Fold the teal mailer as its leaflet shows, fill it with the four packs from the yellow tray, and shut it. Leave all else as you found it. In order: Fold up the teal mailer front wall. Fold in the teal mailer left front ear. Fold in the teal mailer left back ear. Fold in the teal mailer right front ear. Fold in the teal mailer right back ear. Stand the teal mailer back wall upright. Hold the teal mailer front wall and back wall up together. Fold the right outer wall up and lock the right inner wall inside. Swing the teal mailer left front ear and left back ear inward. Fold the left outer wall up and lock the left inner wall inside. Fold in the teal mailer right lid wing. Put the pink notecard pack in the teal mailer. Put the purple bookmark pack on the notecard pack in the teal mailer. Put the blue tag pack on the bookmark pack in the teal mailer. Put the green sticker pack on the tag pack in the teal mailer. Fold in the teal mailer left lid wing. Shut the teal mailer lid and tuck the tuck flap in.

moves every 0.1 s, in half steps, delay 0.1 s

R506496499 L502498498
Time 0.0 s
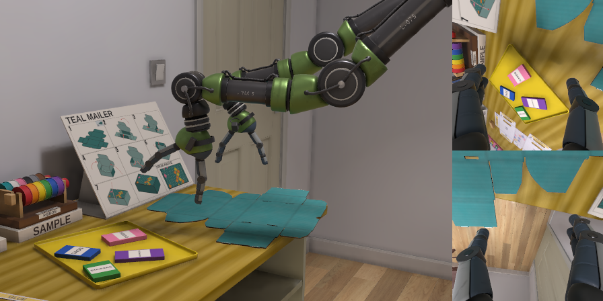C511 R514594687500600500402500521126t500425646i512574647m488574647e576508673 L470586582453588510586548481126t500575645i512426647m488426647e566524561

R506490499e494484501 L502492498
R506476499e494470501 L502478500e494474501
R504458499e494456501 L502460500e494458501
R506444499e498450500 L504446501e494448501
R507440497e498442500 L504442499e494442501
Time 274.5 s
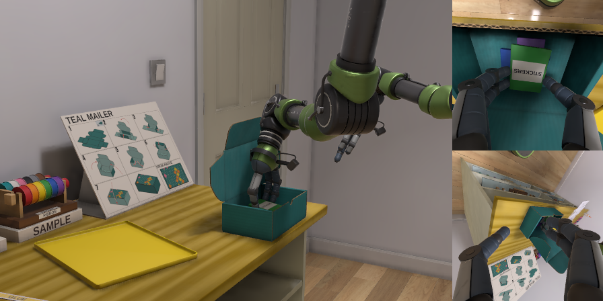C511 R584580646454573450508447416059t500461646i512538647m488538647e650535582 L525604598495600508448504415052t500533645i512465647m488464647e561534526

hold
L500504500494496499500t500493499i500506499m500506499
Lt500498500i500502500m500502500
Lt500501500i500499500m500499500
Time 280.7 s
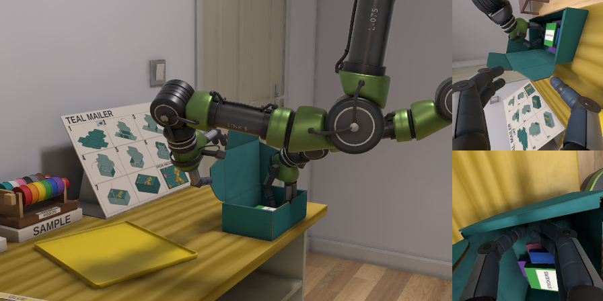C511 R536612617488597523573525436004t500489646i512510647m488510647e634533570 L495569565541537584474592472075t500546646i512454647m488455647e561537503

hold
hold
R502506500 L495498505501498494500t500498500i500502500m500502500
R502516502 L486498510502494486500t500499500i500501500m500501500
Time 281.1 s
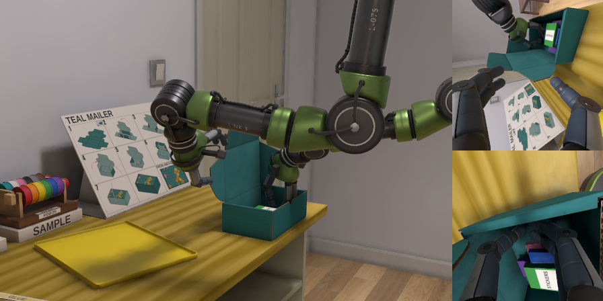C511 R536612617487597523573525436004t500489646i512510647m488510647e634534570 L495569565541537584474592472075t500546646i512454647m488455647e561537503

R502526502 L472496520506490475500
R500530500 L463496526508486467500
R500526500m500501500 L460496532508484463500i500501500
R502526500 L463498536508484465500
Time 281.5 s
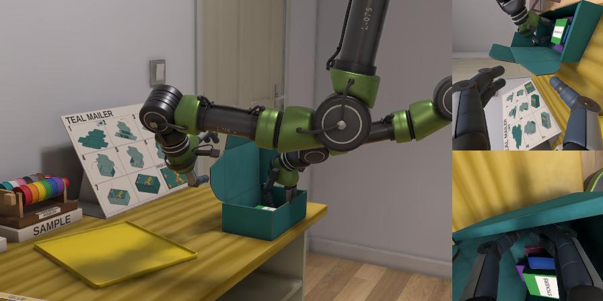C511 R536614618487596523573525436002t500489646i512509646m488506645e633533570 L490568568540529587488596474073t500546646i512455647m488456647e555537504

R502524502m500505503 L480500545507488473500
R502522502i500504503m500507505 L499500555505492481500
Ri500505503m500509505 L513500553
Ri500507504m500511506 L521498546501496494500
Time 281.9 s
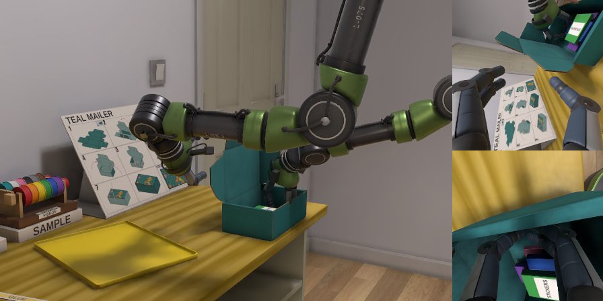C511 R536615617487596523573525436000t500489645i512506644m488504643e632533571 L488568575538519590504597477073t500546646i512455647m488456647e548535506

Rm500512506 L521500530495494493500
Ri500508504m500513507 L520500513490492486500t500504500i500496500m500495500
Ri500509505m500514507 L520500501484486477500
Ri500510505m500516508 L525502494479482468500t500504500i500496500
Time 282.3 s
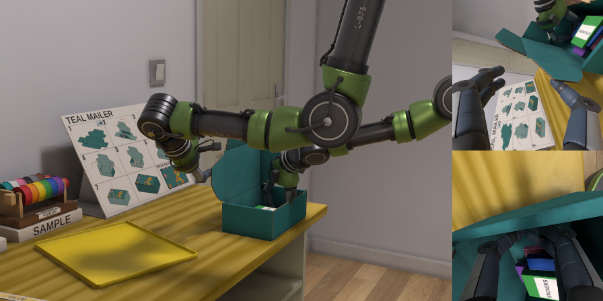C511 R536615617487596523573525436000t500489645i512506644m488504643e632533571 L491568580536520591510596475076t500547646i512454647m488454647e550536507

Ri500511505m500517508 L530502493475480465500t500506500i500495500m500495500
Ri500511505m500518508 L532500493475478465500t500506500
Ri500512506m500519509 L531500497479480470500t500508500i500494500m500494500
Rm500520509 L530502503482482477500t500507499i500495500
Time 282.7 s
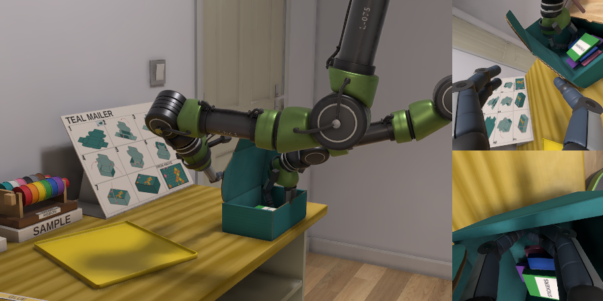C511 R536615618487596523573525436000t500489646i512507645m488506644e632533571 L496568578530526592531589466088t500554646i512449647m488448647e554536506

Ri500512505m500520508 L527502509485484481500t500511499i500493500m500493500
Ri500512505m500521508 L528502515485486483500t500510499
Rm500521508 L528500527487490484500i500496500
Ri500513505m500522508 L530498541487494482500t500502500i500499500m500499500
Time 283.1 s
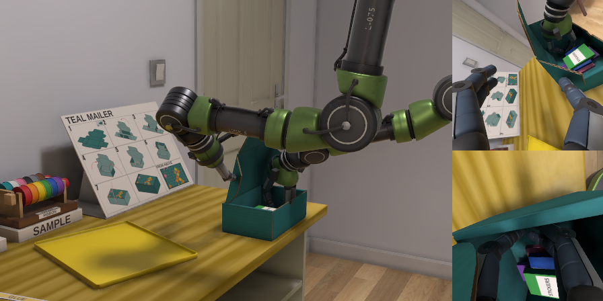C511 R535614618486596523573526436001t500489646i512508646m488507645e632533571 L500568580524531592543582461104t500563645i512442647m488441647e558537505

Rm500523508 L528498553t500494501i500503500m500503500
Ri500513504 L522496561497500491500t500490501i500506500m500506500
Rm500524508 L516498560502506498500t500488502i500508501m500507501
L509498554508510503500t500492501i500505501
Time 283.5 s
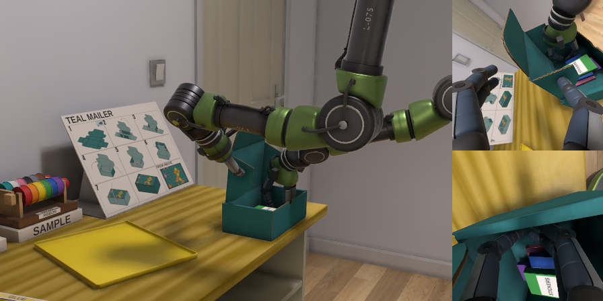C511 R535614618486596523573526436002t500489646i512509647m488507646e632533571 L504568587525533591548577458096t500558646i512445647m488445647e559537506

Ri500513504m500525508 L504498547513512506500t500491500i500506500m500506500
L503498545519514509500t500495500i500503500m500503500
Ri500513504m500526508 L505496541523510508500t500499500i500501500m500501500
L508494540527508507500t500497500i500503500m500503500
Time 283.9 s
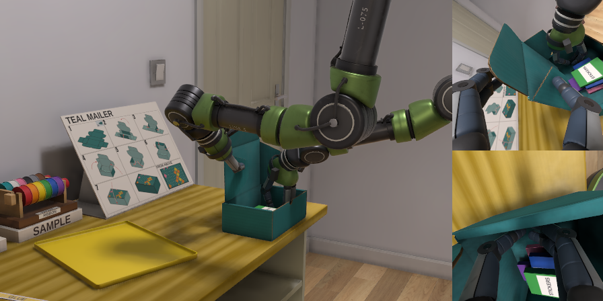C511 R535614618486596523573526436002t500489646i512509647m488508646e632533571 L505567595530528591542582461083t500551646i512451647m488450647e556536508

Rm500527507 L508492536532504505500t500496499
L511490532533504508500t500495499i500504499m500504499
Rm500528507 L514492523535504520500t500493499i500505499m500505499
L516494511535504532500t500494500i500506500m500506500
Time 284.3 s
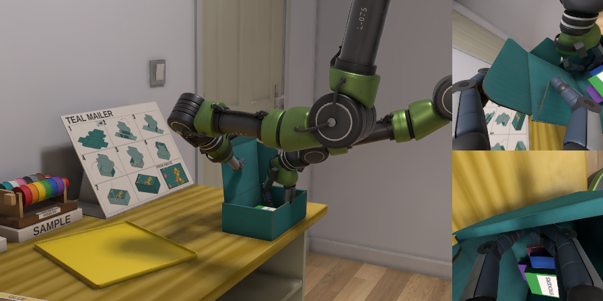C511 R535614618486596523573526436003t500489646i512510647m488509646e632533571 L507565600533514594538589474076t500548645i512454647m488454647e555536509

Ri500512503m500528507 L520498501535500546500t500490500i500509500m500508500
L521502493531494556500t500491500m500508500
L524504492528488561500t500489499i500510499m500509499
Rm500528508 L524506492526484565500t500490499i500510499m500508499
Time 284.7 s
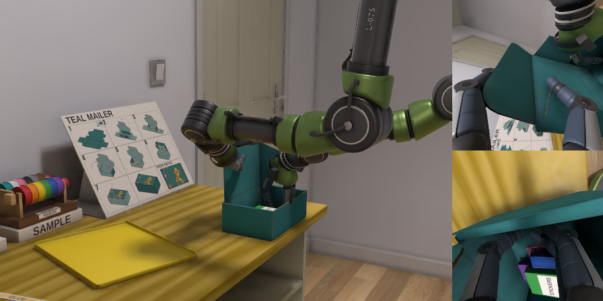C511 R535614618486596523573526436004t500489646i512511647m488509646e632533571 L510565600530504595514599491061t500539645i512460647m488463647e562537505

Rm500529508 L523510496519480566500t500490499i500511499m500508499
Ri500511504 L521514497515478565500i500511499m500506499
L520516499511478565500t500499500i500507500m500502500
L518518501510480564500t500503500m500499500
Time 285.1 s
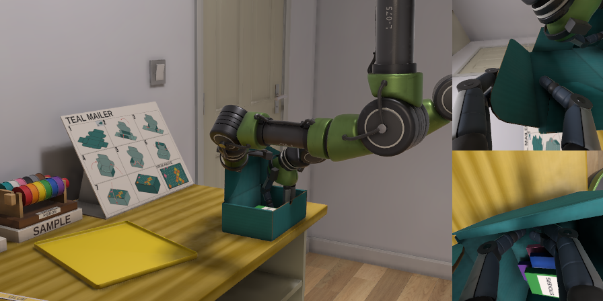C511 R535614618486596523573526436004t500489646i512511647m488509646e632533571 L514566599519502598480598502042t500528644i512466646m488471645e575537496

Ri500510504 L516522501508486562500t500505501i500503500m500498501
L512524500507494558500t500505501i500503500
L506528499506500552500t500501500i500505499m500502500
Ri500510503 L502532500503504545500t500501500i500506499m500504499
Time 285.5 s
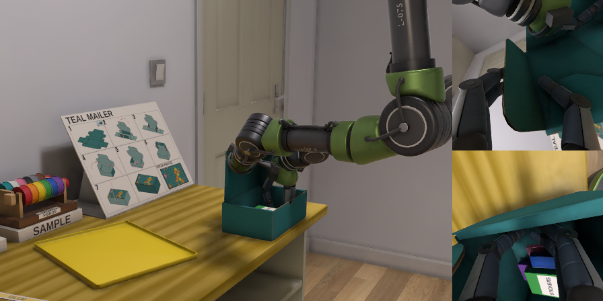C511 R535614618486596523572526436004t500489646i512511647m488509646e631533571 L517568599512502599449586504040t500526644i512468646m488469646e583535489

Rm500530507 L500534500502504539500t500496500i500511499m500509499
L500532502499502532500m500508499
L500530502498500526500t500498500i500511499m500507499
Ri500509503m500531507 L497524504497500520500t500497500i500511498m500506499
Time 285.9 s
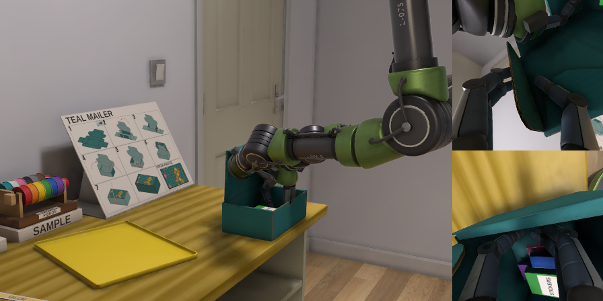C511 R535614618486596523573526436004t500489646i512511647m488509646e632533571 L517572599513504599432573506027t500520643i512473646m488478645e584535487

Lm500505500
Lt500498500i500509498m500504500
Lt500500501i500508499
L498506502t500502502i500506500m500500501
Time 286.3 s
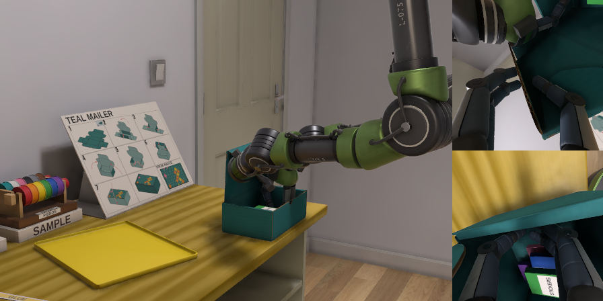C511 R535614618486596523572526436004t500489646i512511647m488509646e632533571 L517574599512506599427568505019t500516642i512477646m488483645e584535487

Lt500504502i500505500m500498501
Ri500508503 Lt500504501i500504499m500497501
L498504502497500493500t500505501i500503499
L498504500491502482500
L498504498483502467500i500502499m500498500
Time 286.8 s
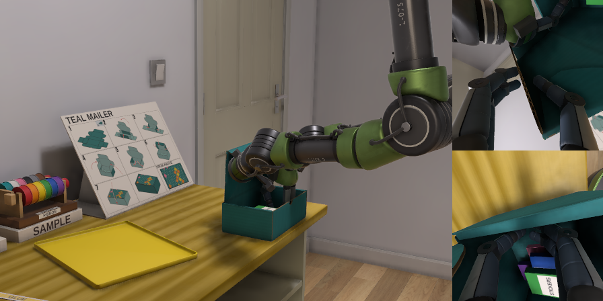C511 R535614618486596523572526436004t500489646i512511647m488509646e632533571 L517574599512506599427568505021t500518644i512478647m488481646e584535487

L499502494475504453500t500504501
L499502492471504442500
Ri500507503m500532507 L502500490468504438500t500504501i500501500m500497501
L502500488466504434500t500505501i500499500m500495501
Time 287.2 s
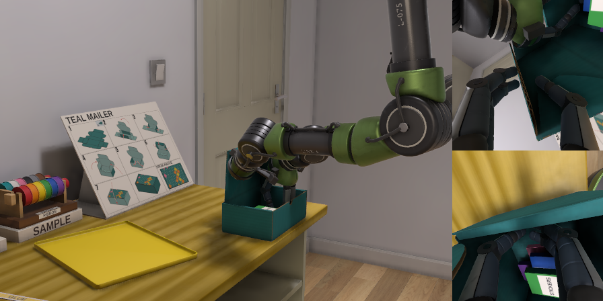C511 R535614618486596523572526436004t500489646i512511647m488509646e632533571 L518574598516513598443582498027t500522645i512476647m488480646e583535489

L502496486465504433500t500505500i500498499m500495500
L502496486466504436500t500508501i500496499m500493500
L502496486467504442500t500508501m500494500
Ri500506503 L500500486472502451500t500510501i500496499m500492500
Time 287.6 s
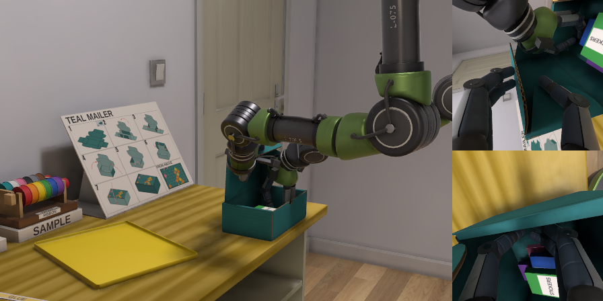C511 R535614618486596523572526436004t500489646i512511647m488509646e632533571 L519573596524523594475595483039t500527645i512470647m488472647e577537494

L498502486474502459500t500508500i500497499
L496502485477502466500t500509499i500495499m500493499
L496502485479502468500t500507499i500497499m500495499
L497502483479500470500t500508499i500495499m500493499
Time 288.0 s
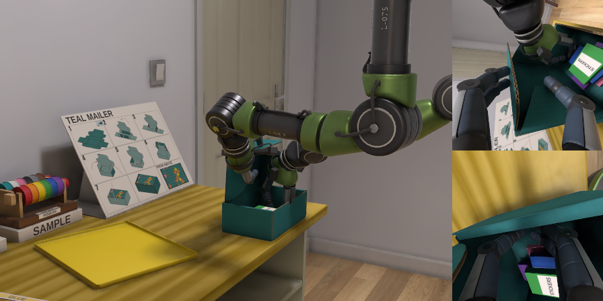C511 R535614618486596523572526436004t500489646i512511647m488509646e632533571 L520573593532530590499595469057t500538646i512464647m488463647e572537498

L499502484481500470500t500506499
Ri500505503 L499500484480502474500t500504500i500494500m500494500
L497500483479502478500t500500501m500496500
L491500480478506488500t500501501i500494500m500495500
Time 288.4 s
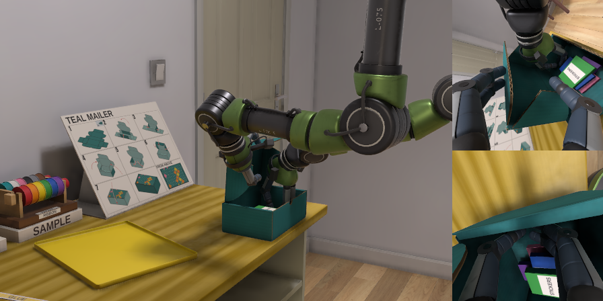C511 R535614618486596523572526436004t500489646i512511647m488509646e632533571 L520574590537534587514590459073t500545645i512457646m488455646e568537501

L486502475478512500500
L478502474476516512500t500504500i500494500m500496500
L474502473477520518500i500498500
L473502477481522527500
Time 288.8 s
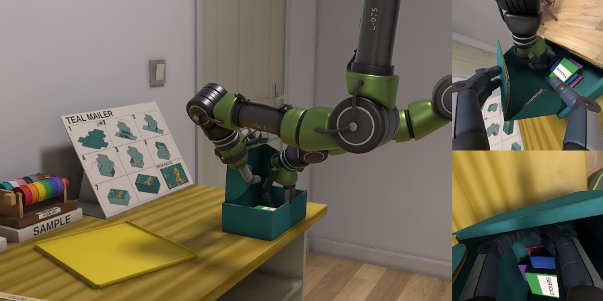C511 R535614618486596523572526436004t500489646i512511647m488509646e632533571 L518574586542543580514584448081t500547646i512450646m488448646e564537504

Rm500533507 L470504483494526536500i500502501m500502500
L471508493507528544500t500505500i500498501m500498500
Ri500504502 L469510501518532550500t500505500
L468510507526534553500t500503500i500501501m500500501
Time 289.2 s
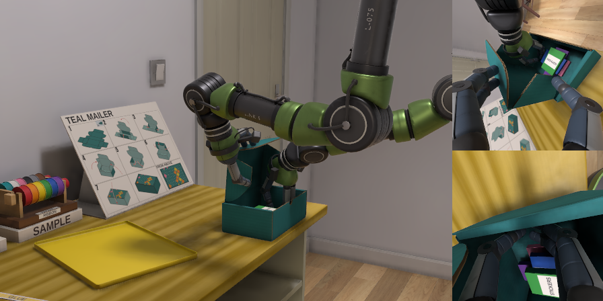C511 R535614618486596523572526436004t500489646i512511647m488509646e632533571 L514574583543555572491582443087t500550646i512446646m488446646e562537505

L468508511529536556500i500504501m500502501
L469506513531536556500t500501500i500505500
L471502515531536556500i500506500
L475504518536536549500i500507500
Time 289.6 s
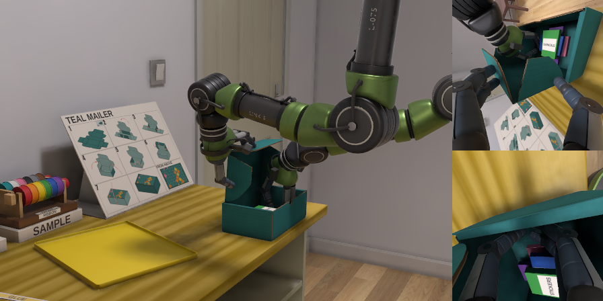C511 R535614618486596523572526436004t500489646i512511647m488509646e632533571 L509576585541556572457581460092t500553646i512442647m488446647e565537504

L482506523543538536500i500508501
L489510527547540520500t500499500i500503501
Ri500503502 L497514528548540506500t500495500i500505501m500503500
L506516527545536495500t500494500i500506501m500504500
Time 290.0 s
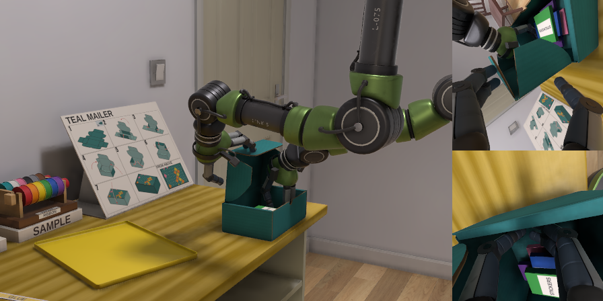C511 R535614618486596523572526436004t500489646i512511647m488509646e631533571 L507576588545550574434575489092t500554646i512443646m488447647e566537503

L512516526541532487500t500494500m500504500
L514514523537526484500t500495500i500508500m500504500
L515510519529522485500t500495500i500509500m500505500
L512508514522514489500t500494500i500510501m500506500
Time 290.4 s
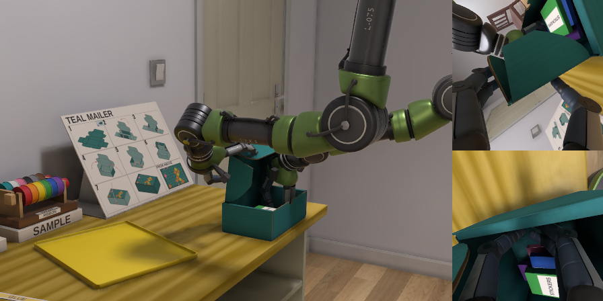C511 R535614618486596523572526436004t500489646i512511647m488509646e632533571 L508578592561529574439577520082t500547646i512445646m488451647e560537506

Rm500534507 Lt500492500i500511501m500507500
Lt500492499i500513500m500508499
Lt500505500i500507500m500499500
Li500505500m500496500
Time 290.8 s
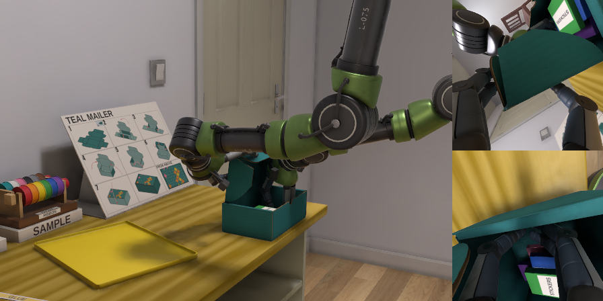C511 R535614618486596523572526436004t500489646i512511647m488509646e632533571 L510578593567519572444577531067t500539645i512452647m488458647e556537507

Ri500502502 Lt500508500i500504500
Lt500503500i500505500m500498500
R509524497
R509520497 Li500506501
R509514497i500503501
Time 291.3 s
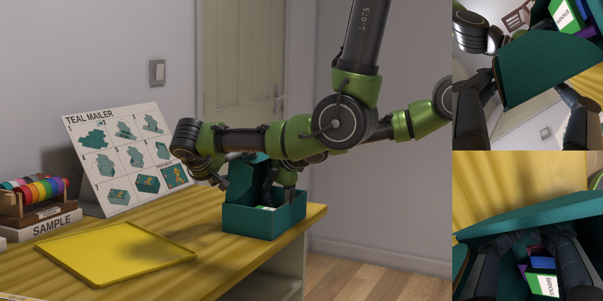C511 R535614618486596523572526436003t500489646i512510647m488509646e632533571 L510578593567519572444577531076t500546645i512453646m488455647e556537507

R509508495 Li500507501
R511504496
R511500494500500500500i500501500 Li500508500
R509496493503502509500i500498499
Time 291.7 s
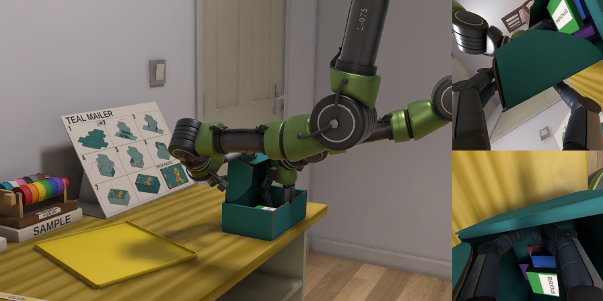C511 R535613618486596523572525436006t500489646i512512648m488512647e632533571 L509578593567519572445577531076t500547645i512453647m488455647e556537507

R506492491505504521500m500528505
R500484488506510537500m500524504 Li500508500
R497474483504516549500m500518503 Li500508500
R491456478498522559500m500510501
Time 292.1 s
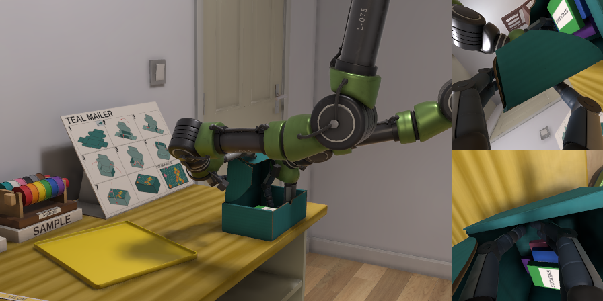C511 R534611618478594525568533435012t500489646i512511647m488525651e637534569 L510578593567519572445577531075t500547645i512454647m488455647e557537507

R494440473492526558500m500501500
R514424466487528542500m500492499
R541422462481528519500m500484497
R562432468470528499500m500480495
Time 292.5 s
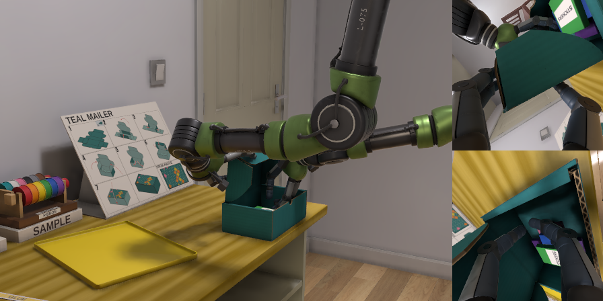C511 R533603614455585527547548426015t500489646i512510647m488532652e646536565 L510578593567519572445577531075t500547645i512455647m488455647e557537507

R573448476458526485500m500484495
R573466490448524481500m500490497
R566476503442526482500
R562480518438528484500
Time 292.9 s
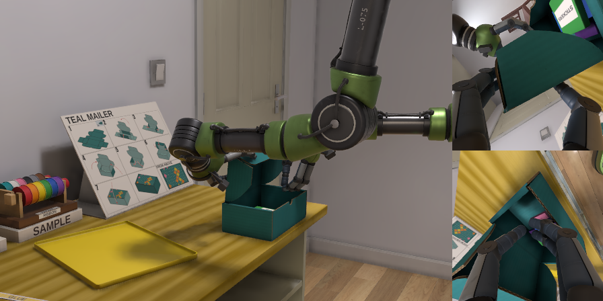C511 R544593610461591516535531411005t500489646i512510647m488512647e654537563 L510578593567519572444577531074t500547645i512456647m488455647e557537507

R557480536438530486500t500496500i500503500m500503500 L504502501500500502500
R555478560437530487500 L510502500501502508500
R555478582437532489500i500503500 L516504499502506514500t500497500i500503500m500503500
R553476598439534490500t500496500i500504500m500504500 L527506498502510527500t500496500i500504500
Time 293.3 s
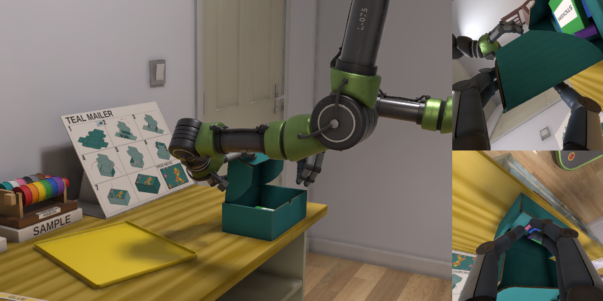C511 R553591614469595490521496402009t500486646i512512647m488513647e652537566 L510578594567519572444576532074t500547645i512456647m488455647e557537507

R552476602441536490500 L535508500504512535500t500493500i500506500m500505500
R545476593449532491500 L537510498503514541500t500501500i500502500m500501500
R538480575459526493500t500497500i500504500m500503500 L534510493503514543500t500499500i500501500
R526486549472516495500t500497500 L530510491501514545500t500502500i500503500
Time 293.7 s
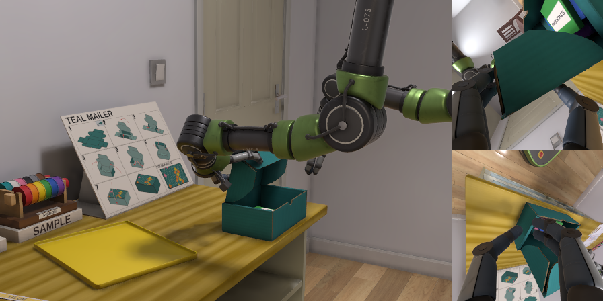C511 R561587629470589465501464407016t500483646i512516647m488516647e644535576 L514580593567529568435566537068t500542646i512455646m488458647e561537505

R516492527t500497500i500504500m500503500 L531512487501514545500
R508494512t500496500i500504500m500504500 L529514487498512546500i500505500
R507496507 L527516486496512546500t500499500i500502500m500501500
R507496507t500495500i500505500m500505500 L526516488494512546500
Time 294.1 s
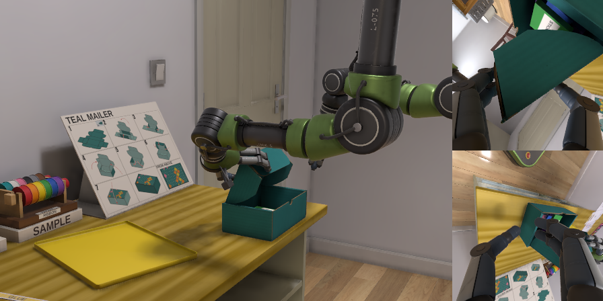C511 R564585635469584456494452412024t500479646i512520647m488520647e641533582 L518582592563544563424549543070t500544645i512455646m488458647e568537502

R507496509t500497500i500503500 L524518490494510546500t500495500i500505500m500504500
R507496509t500495500i500505500m500506500 L524518490492510545500t500491499i500508500m500507499
R505496509t500497500m500503500 L522518489488508545500t500489499i500510500m500508499
R507496509t500494500i500506500m500506500 L522518489487508544500t500491500i500508500m500506500
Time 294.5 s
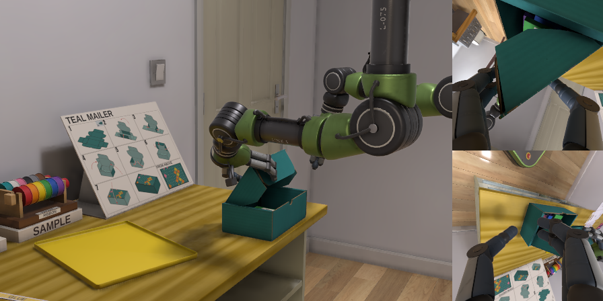C511 R565585637469585456494452412034t500474646i512525647m488525647e640533583 L521585591554561558416529546068t500542645i512455646m488459646e574537497

R507494507t500497500i500503500m500503500 L520518491485506544500t500495500i500505500m500503500
R507494507t500494500i500506500m500506500 L520518491483506544500t500496500i500503500m500502500
R507494507t500497500i500503500m500503500 L517518493481504541500t500497500i500502500m500501500
R507496509t500494500i500507500m500506500 L517520493479502541500t500498500
